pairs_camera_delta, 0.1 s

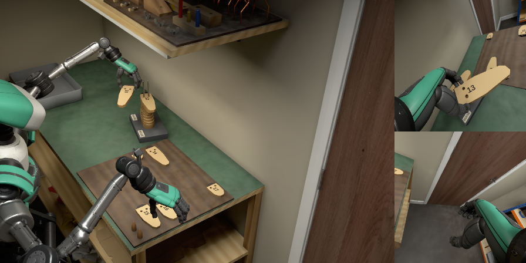R -88 248 1366, -2 83 56, 100 -1 5, 61, tips 15 9 124, 21 85 126, 4 85 125, -12 86 122, -28 88 109. L -309 -200 2054, -3 87 48, -99 -10 12, 49, tips 15 -12 125, 23 -77 126, 6 -75 125, -10 -42 56, -22 -42 51. Base. Camera 1248, 3 -83 -56

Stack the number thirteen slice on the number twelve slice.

R: position x=+0 y=+0 z=+0 grip=+1 thumb thumb_x=+0 thumb_y=-1 thumb_z=+0 index index_x=+0 index_y=+0 index_z=+0 middle middle_x=+0 middle_y=+0 middle_z=+0 ring ring_x=+0 ring_y=+0 ring_z=+0 little little_x=+0 little_y=+0 little_z=+0 | L: position x=-3 y=-41 z=+23 rotation rx=+0.5 ry=-12.9 rz=-8.6 grip=-15 thumb thumb_x=+1 thumb_y=-23 thumb_z=-3 index index_x=-1 index_y=+10 index_z=-1 middle middle_x=+0 middle_y=+12 middle_z=-3 ring ring_x=+0 ring_y=+0 ring_z=+0 little little_x=+0 little_y=+0 little_z=+0 | base forward=+0 left=+0 turn_left=+0.0
